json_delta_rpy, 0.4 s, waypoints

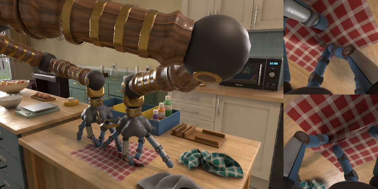R 474 -296 20, 0 0 -100, 98 17 0, 22, tips 0 -21 178, 146 0 157, 0 21 179, -146 0 158. L 476 -86 21, 0 0 -100, -99 -17 0, 0, tips 0 5 179, 116 0 177, 0 -7 181, -115 0 177. Base. Camera -69 -758 437, 77 60 -23, 62 -79 0

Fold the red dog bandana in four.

{"right": {"position": {"x": -0.6, "y": 0.8, "z": 2.4}, "index": {"index_x": 0.3, "index_y": 0.0, "index_z": 0.1}, "middle": {"middle_x": 0.0, "middle_y": -0.1, "middle_z": 0.7}, "ring": {"ring_x": 0.8, "ring_y": 0.0, "ring_z": 0.7}}, "left": {"position": {"x": -0.2, "y": 0.8, "z": 4.6}, "rotation": {"roll": 0.0, "pitch": 0.1, "yaw": 0.0}, "thumb": {"thumb_x": 0.0, "thumb_y": -27.3, "thumb_z": -19.6}, "index": {"index_x": 0.0, "index_y": 0.0, "index_z": -0.4}, "middle": {"middle_x": 0.0, "middle_y": 42.6, "middle_z": -34.0}, "ring": {"ring_x": 0.3, "ring_y": 0.0, "ring_z": 0.1}}, "base": {"forward": 0.0, "left": -0.1, "turn_left": 0.0}}
